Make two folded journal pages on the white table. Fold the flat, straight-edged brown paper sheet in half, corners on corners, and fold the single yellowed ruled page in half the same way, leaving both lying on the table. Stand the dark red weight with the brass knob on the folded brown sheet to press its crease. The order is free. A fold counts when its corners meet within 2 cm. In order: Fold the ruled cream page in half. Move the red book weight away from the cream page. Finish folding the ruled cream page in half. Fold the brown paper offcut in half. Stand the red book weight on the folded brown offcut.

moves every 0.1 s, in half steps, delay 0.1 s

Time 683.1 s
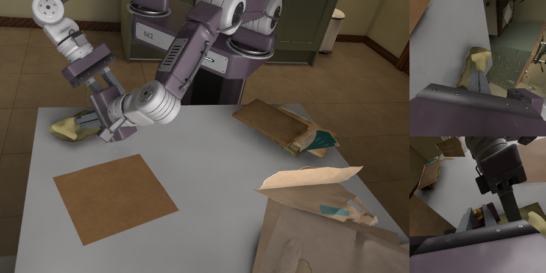C537 R469630433567570475445524420027e444545497 L443638427431559542450419531001e516564445

L502500500500482500500
L502506500500486500500
L502508500500492500500
L500508502
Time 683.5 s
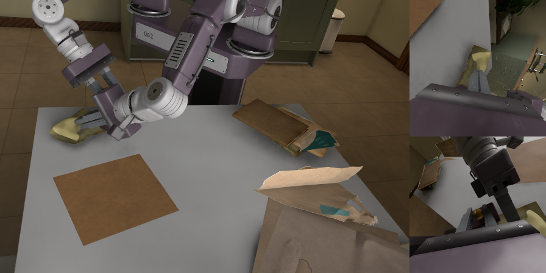C537 R468630433567570475445524420027e444545497 L443638426426559534447419525001e517558446

L500506502
hold
hold
R503486508501500504500
R503468516501500506500
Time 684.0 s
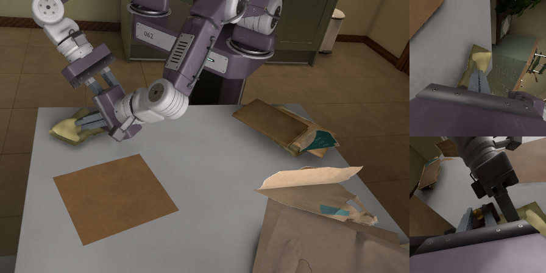C537 R468630433567570475445524420027e444545497 L443639426426558534447419524001e517558446

R494442523501504508500
R477432530501508508500
R453446531501508506500
R433468526500508502500
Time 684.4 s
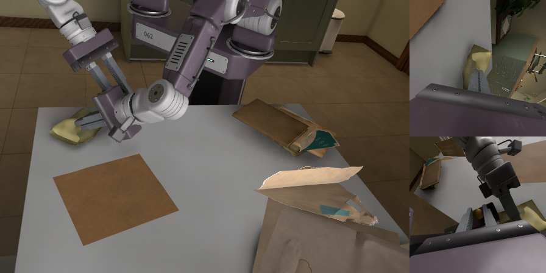C537 R467622437561575474441522422027e446535504 L443639426426558534447419524001e517558446

R420482518500510500500
R419488512500508500500
R425494489498506500500
R431498465
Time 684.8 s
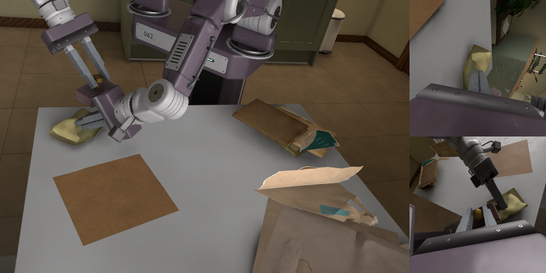C537 R451618441559575471436521426027e440534508 L443639426426558534447419524001e517558446

R438502448
R444506447
R462512456
R480516469
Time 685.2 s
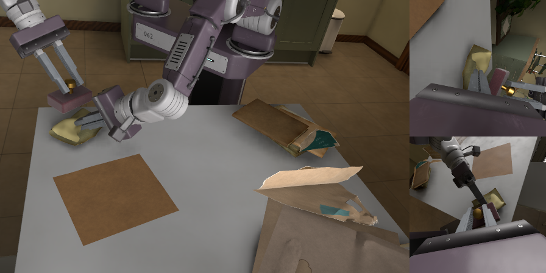C537 R438619431559575470436521427027e433547502 L443639426426558534447419524001e517558446

R493508483
hold
hold
hold
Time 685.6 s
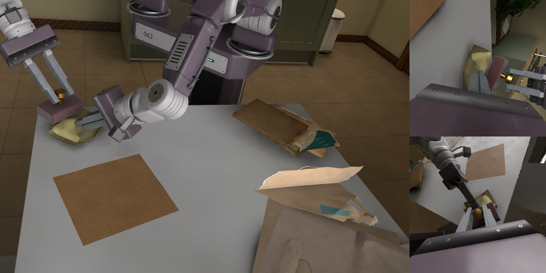C537 R435622427558575470435521427027e431555499 L443639426426558534447419524001e517558446

hold
R503496508500496500500
R506498513500494500500
R509504519500492498500
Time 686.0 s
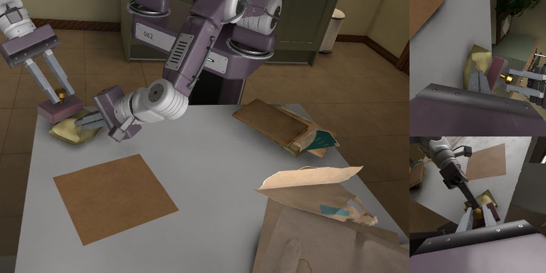C537 R436623427559575471436521426027e431555499 L443639426426558534447419524001e517558446

R509508519500490498500
R504514513
R497518509
R495522505
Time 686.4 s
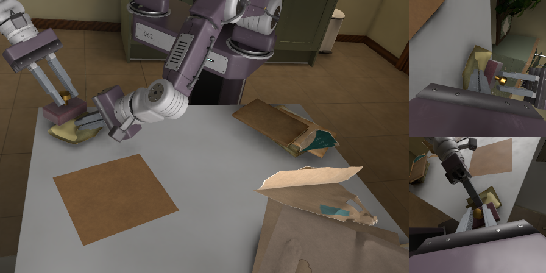C537 R437626430561575473440521423027e430556498 L443639426426558534447419524001e517558446

R495522505
R496518503
R500512502
hold
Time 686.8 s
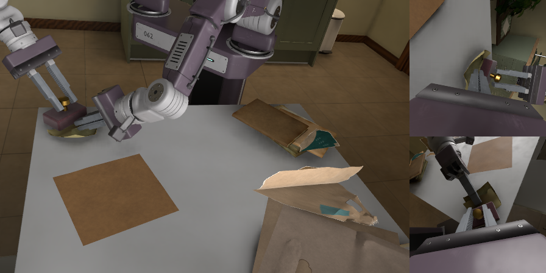C537 R436630430561574473440521423027e429559498 L443639426426558533447419524001e517558446

hold
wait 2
R499494504
R499478508
R505454515
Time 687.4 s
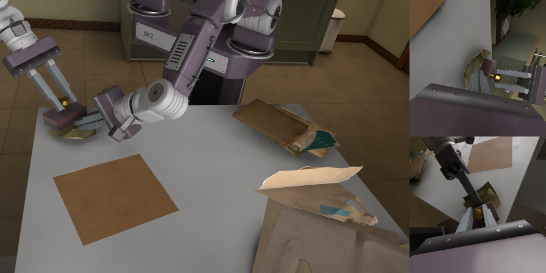C537 R436630431561575473440521423027e429559498 L443639426426558534447419524001e517558446

R514436524
R528440534500498500500
R543454537
R555470537500496500500
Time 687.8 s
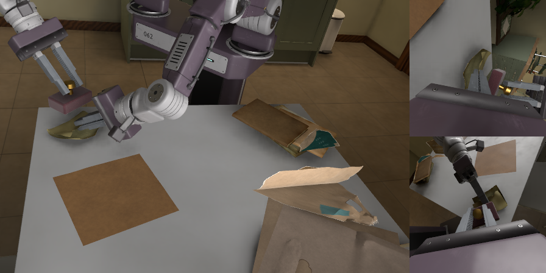C537 R440620436560575474440521423027e432547502 L443639426426558534447419524001e517558446

R562482532500494500500
R567490521500494498500
R566494507499496496500
R566498493501498496500
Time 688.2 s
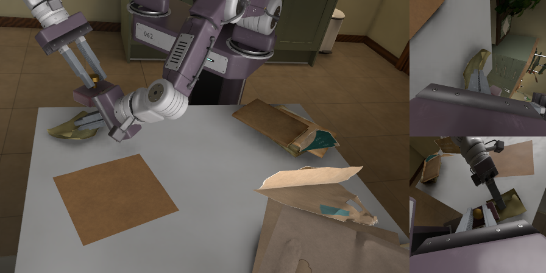C537 R453618441561575475443521421027e439537506 L443639426426558534447419524001e517558446

R562500481501498494500
R549500479
R534498486499500496500
R517496495
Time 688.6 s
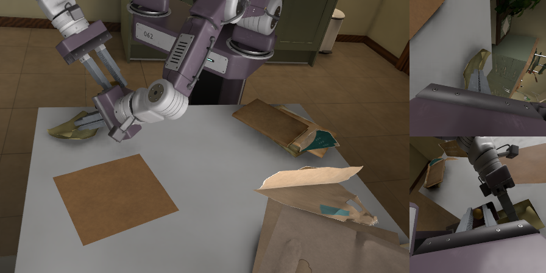C537 R465619437564573476444523420027e445536503 L443639426426558534447419524001e517558446

hold
hold
hold
R499498496500500498500
R499506492
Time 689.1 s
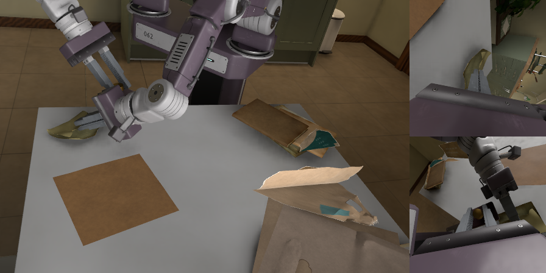C537 R466619437564573476444523420027e446536503 L443639426426558534447419524001e517558446

R500512488499500496500
R502516486
R504518487497500496500
R506520489
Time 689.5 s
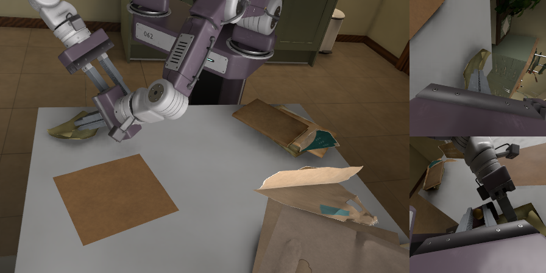C537 R467623434566572476445524420027e444541500 L443639426426558534447419524001e517558446

R507520491
R507520495
R504516499
R500510502
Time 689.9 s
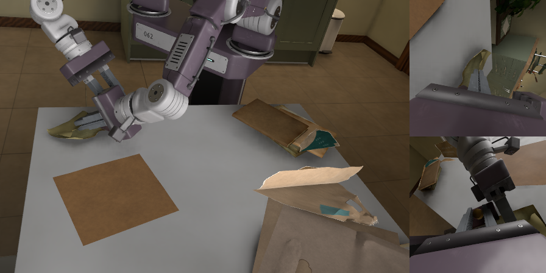C537 R468629431566571476445524420027e444545497 L443639426426558534447419524001e517558446

hold
R499502504
hold
hold
L502492502
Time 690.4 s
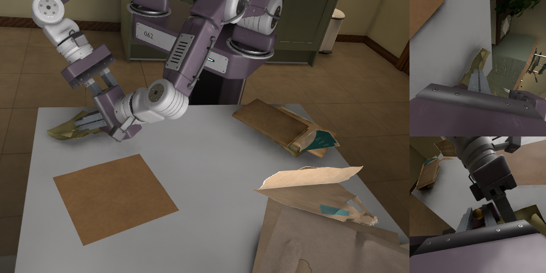C537 R468630431566571475445522420027e444545496 L443639426426558533447419524001e517558446

L504480501
L508476499
L511484496
L511502494
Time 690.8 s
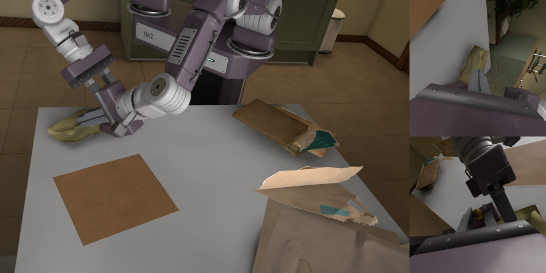C537 R468630431566571475445523420027e444546497 L444636426426559533446419524001e518556447

L509516494
L506520497
L504514499
L504508499
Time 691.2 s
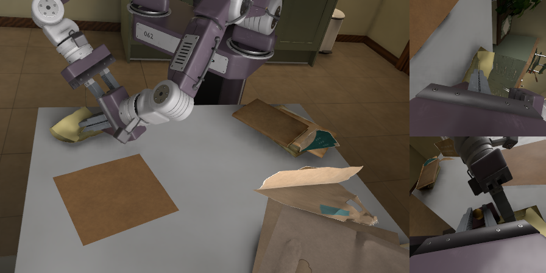C537 R468630431566571475445523420027e444545497 L446639425426559534447419524001e519558446

hold
hold
R505486507502502502500
R507470515503502504500
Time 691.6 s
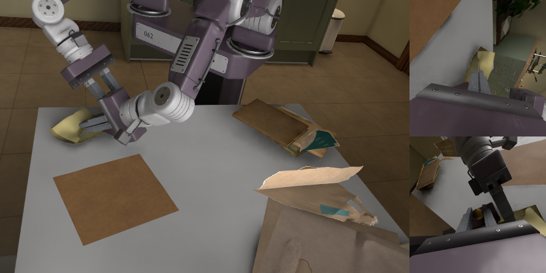C537 R468630431566571475445523420027e444546496 L446639424426558534447418524001e519559445

R506446521501500506500
R493434528501500508500
R471442529 L501504504
R448462527500502502500
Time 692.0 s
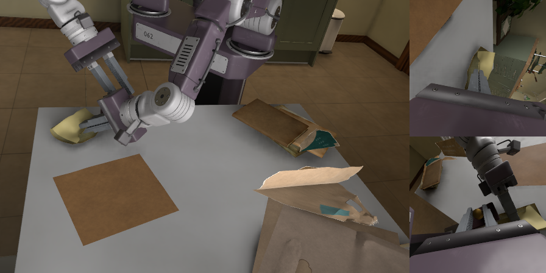C537 R468621436562575476443521421027e447537502 L446639424426558534447419524001e519559445

R433476524500504500500
R428484517498504500500
R431490498
R433494477500502500500
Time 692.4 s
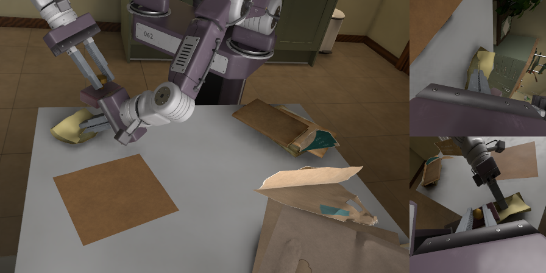C537 R454617440561575474441521422027e442535506 L446639424426558534447419524001e519559445

R437498462
R442502455
R457514451
R471524450
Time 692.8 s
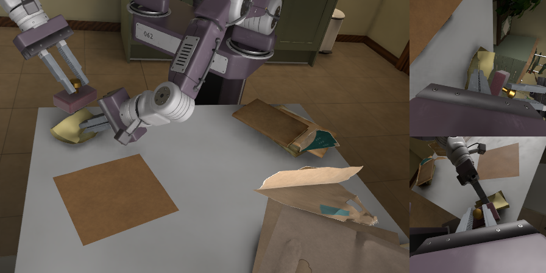C537 R441618431561575475441522422027e434547501 L446639424426558534447419524001e519558445

R484526468
R490522490
R490520502
R490520504
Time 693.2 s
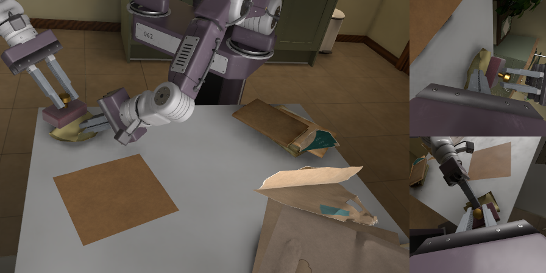C537 R438625425561575474440521423027e431561496 L446639424426558534447419524001e519558445

R492520503
R493520505
R497524505
R500524500
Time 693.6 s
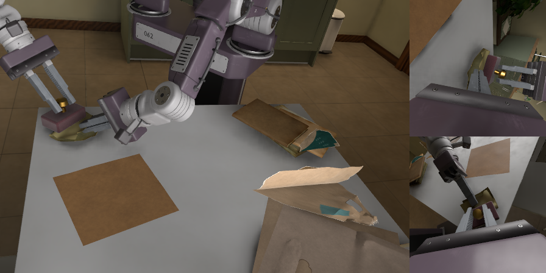C537 R436628426561575474441522422027e429565496 L446639424426558533447419524001e519558445

R502516500
hold
hold
hold
L498494502500500498510
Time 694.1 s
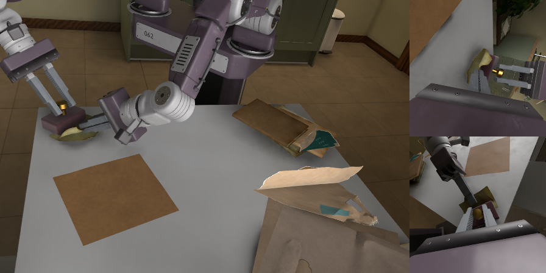C537 R436630426561575474440521422027e429565495 L446639424426558533447419524001e519559445

L495484505500500498516
R500510502 L493478505
L497482505500500500505
L501486506
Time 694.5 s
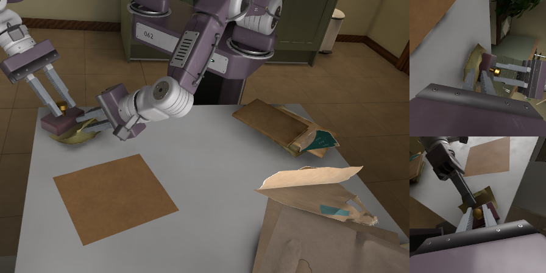C537 R436630426561575473440521422027e429565495 L445636425426559533446419524017e519557446

L508492509
L512496512
L514496512
L510498508
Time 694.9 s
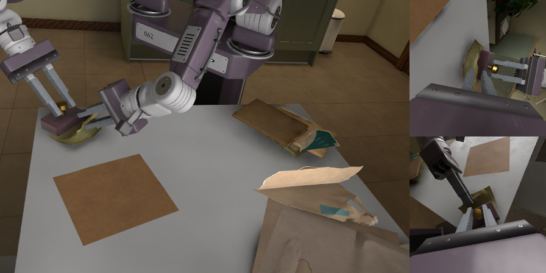C537 R436630426561575473440521422027e429565495 L447635426426559533447419524020e519554447

hold
hold
L493500495
L486502490
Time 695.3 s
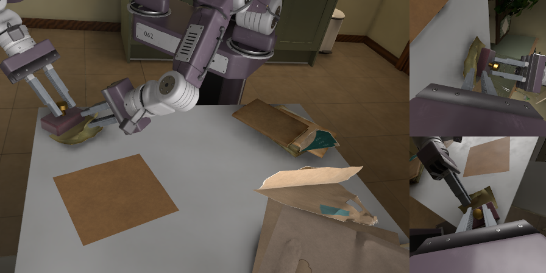C537 R436630426561575473440521422027e429565495 L448635427426559533447419524020e520553447

L484506489
L488508488500500498494
L492510489
L497512494498500500487
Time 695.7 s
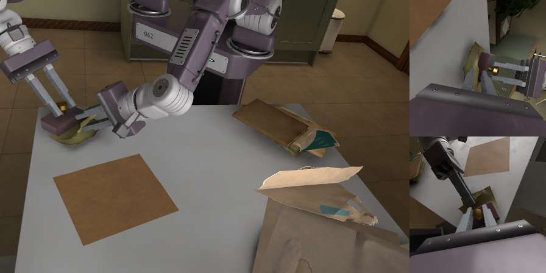C537 R436630426561575473440521422027e429565495 L445636425427559534446419524020e518556446

L501512496
L504512497500500500495
L504508499
L504508501
